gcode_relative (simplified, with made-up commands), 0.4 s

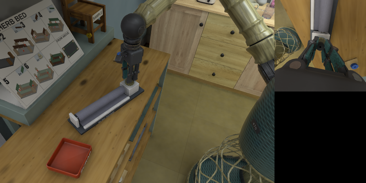R 705 -193 100, -1 0 -100, 58 -82 0, 20. Camera 710 479 686, -4 -70 -71, -100 -1 8

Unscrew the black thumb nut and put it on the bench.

G91 G1 X0.2 Y-0.2 Z1.2 A-0.3 B-0.3 C46.3 S0.0
